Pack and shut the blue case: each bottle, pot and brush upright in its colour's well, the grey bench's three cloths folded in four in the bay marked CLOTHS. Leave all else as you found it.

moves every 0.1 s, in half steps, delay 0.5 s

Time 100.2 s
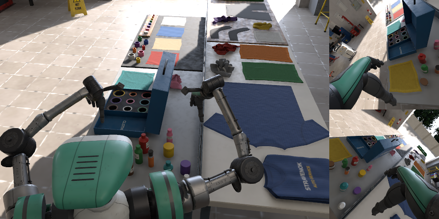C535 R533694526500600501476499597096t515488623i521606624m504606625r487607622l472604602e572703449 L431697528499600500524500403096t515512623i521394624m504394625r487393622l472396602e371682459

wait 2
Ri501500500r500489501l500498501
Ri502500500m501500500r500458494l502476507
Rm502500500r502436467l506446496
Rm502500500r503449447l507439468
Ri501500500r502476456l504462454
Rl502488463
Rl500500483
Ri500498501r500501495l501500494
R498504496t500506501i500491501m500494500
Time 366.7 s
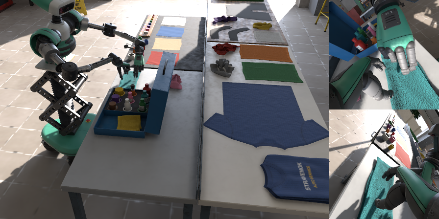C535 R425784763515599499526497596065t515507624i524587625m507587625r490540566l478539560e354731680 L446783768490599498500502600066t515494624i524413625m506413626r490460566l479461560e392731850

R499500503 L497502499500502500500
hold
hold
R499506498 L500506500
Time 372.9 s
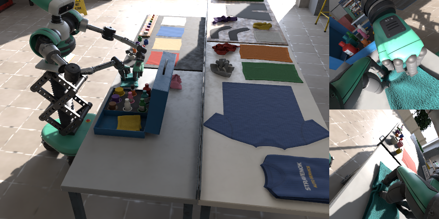C535 R426792768518598501512497599005t513531625i522551625m507551627r490541557l478541552e356736685 L445792763489599498513503599006t516468625i518447626m508447625r490459557l478459551e392733837

hold
hold
hold
R499498498 L502500504
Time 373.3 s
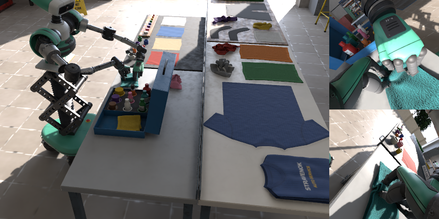C535 R426792767518598501512497599005t513531625i522551625m508551627r490543556l478542551e356736685 L445791763489599498513504599006t517468625i523449626m506447625r490457556l478458551e392733837

R499490498 L502492504
R499484498 L503486501
R500480500 L503480501
R500480500 L503478501
R500480500 L503478501
R500478500 L500478500
R500474500 L500476500
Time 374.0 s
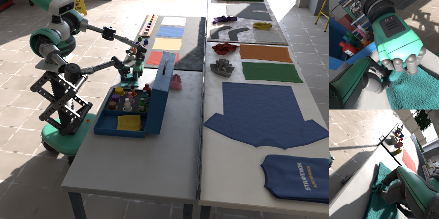C535 R426791767518598501512497599005t513531625i522551625m508551627r490543556l478542551e356736685 L445791763489599498513503599005t517468625i523449626m505448625r490457556l478458551e392733838

R500466500e505480496 L502466499
R502456499 L502454499
R502446499 L504444500
R501440502 L503442501
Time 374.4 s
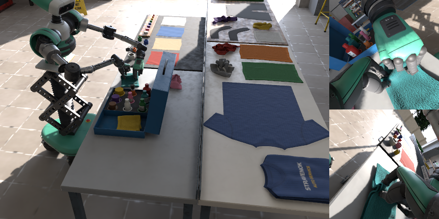C535 R426787767518598501512497599005t513531625i522551625m508551627r490543556l478542551e356734685 L446787763489599498513503599005t517468625i524449626m505448625r490457556l478458551e392731839

R503438501 L503438501
R502438499 L504438500
R502436499 L504436498e507466501
R500436500e508470498 L502438499e507464501
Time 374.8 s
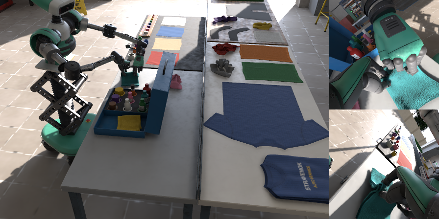C535 R426780767518598501512497599005t513531625i522551625m508551627r490543556l478542551e357731684 L446779763489599498513503599005t517468625i524449626m505448625r490457556l478458551e393729840

R501438502e507470501 L503438501
R503438501e508472503 L503436501
R500438500e508474503 L502436499
R501438497e508474503 L502438499
